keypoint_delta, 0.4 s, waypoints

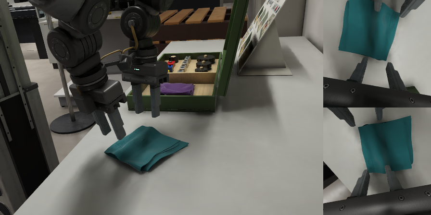R -133 293 543, 15 98 13, 80 -4 -60, 37. L -61 292 635, -3 99 -11, -79 4 62, 44. Base. Camera 356, -4 41 91, 100 9 0

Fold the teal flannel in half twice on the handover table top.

R512500489507499501499500506 L511500487504501499497502505
